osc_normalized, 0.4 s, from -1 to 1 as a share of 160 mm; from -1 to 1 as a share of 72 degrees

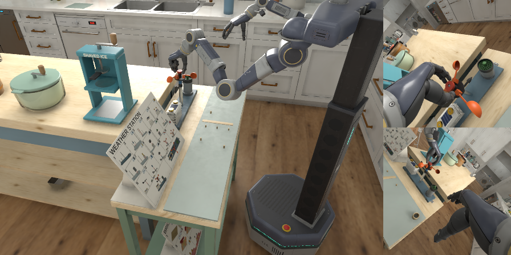R 584 -115 1122, 10 14 -99, 57 80 17, 96, tips 15 -12 123, 21 106 124, 4 106 125, -13 107 122, -28 104 102. L 642 277 1043, 0 -1 -100, -99 -13 0, 30, tips 17 -24 124, 24 -70 125, 6 -70 125, -9 -40 57, -22 -41 52. Base. Camera -353 1214 1705, 56 -57 -61, -73 -69 -2

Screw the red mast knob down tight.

[0.001, -0.003, -0.001, 0.000, 0.000, 0.000, -1.00, 0.000, 0.000, 0.000, 0.000, 0.000, 0.000, 0.000, 0.000, 0.000, 0.000, 0.000, 0.000, 0.000, 0.000, 0.000, -0.003, -0.008, -0.003, 0.002, 0.003, 0.609, 0.33, -0.006, 0.001, 0.000, -0.003, -0.008, 0.000, 0.000, 0.000, 0.000, -0.004, 0.002, 0.030, 0.007, 0.015, 0.025, 0.000, 0.000, 0.000]
